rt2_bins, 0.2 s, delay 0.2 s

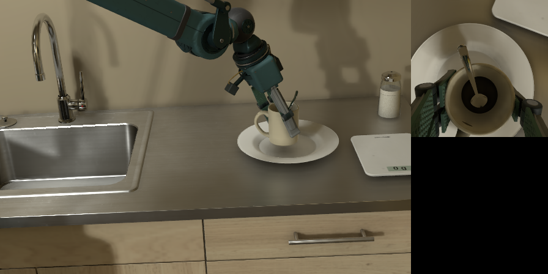R 1087 -180 89, 37 -16 -91, -40 -91 0, 75. Camera -93 -1155 784, 61 66 -43, 72 -70 -6

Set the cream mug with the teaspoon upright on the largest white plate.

0 133 130 118 127 128 129 154
